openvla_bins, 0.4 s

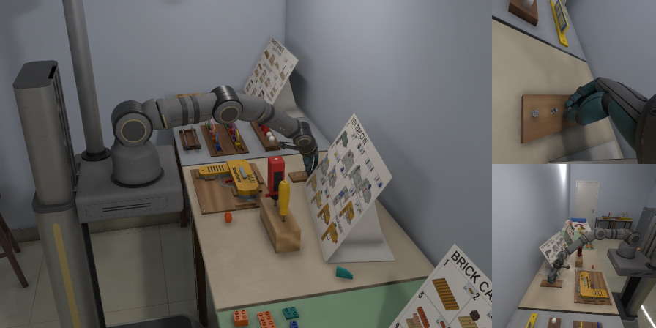R 225 26 1844, 0 89 46, 55 -39 74, 4, tips 13 30 104, 20 47 105, 5 47 105. Base. Camera 901, -1 -89 -46

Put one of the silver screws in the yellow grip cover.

128 110 119 128 128 128 0 128 130 128 128 127 128 128 127 127 128 128 128
